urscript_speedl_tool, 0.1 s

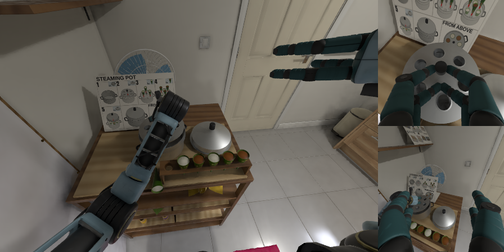R 215 88 279, -46 29 84, 88 3 47, 112, tips 19 -66 131, 19 66 131, -19 66 131, -19 -66 131. L -113 387 435, -32 75 57, 87 0 50, 15, tips 18 15 129, 19 -16 130, -19 -5 126, -19 5 126. Base. Camera 576, 0 69 73, 100 0 0

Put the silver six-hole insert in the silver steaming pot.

speedl(in_tool([0.000, 0.000, 0.000, 0.00, 0.00, 0.00]), a=5) # right
rq_move(0) # right
set_thumb([0.000, 0.000, 0.000]) # right
set_index([0.000, 0.000, 0.000]) # right
set_middle([0.000, 0.000, 0.000]) # right
set_ring([0.000, 0.000, 0.000]) # right
speedl(in_tool([-0.050, -0.006, 0.062, 0.00, 0.00, 0.00]), a=5) # left
rq_move(255) # left
set_thumb([0.000, 0.000, 0.000]) # left
set_index([0.000, 0.000, 0.000]) # left
set_middle([0.000, 0.000, 0.000]) # left
set_ring([0.000, 0.000, 0.000]) # left
set_base([0.000, 0.000, 0.00])
